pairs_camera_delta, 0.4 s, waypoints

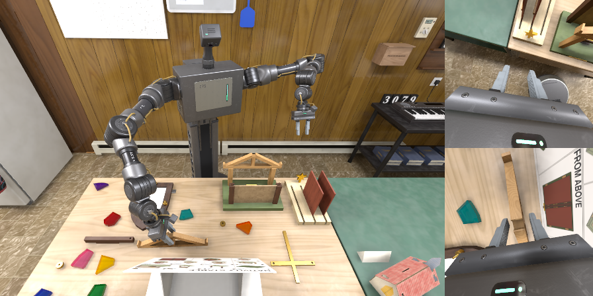R -209 362 847, 33 73 59, 4 62 -79, 43. L 439 -84 1132, 7 97 24, -100 8 -2, 39. Base. Camera 882, 1 -79 -62

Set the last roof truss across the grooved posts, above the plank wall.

R: position x=+1 y=+2 z=+2 | L: position x=+0 y=+0 z=+0 | base forward=+0 left=+0 turn_left=+0.0
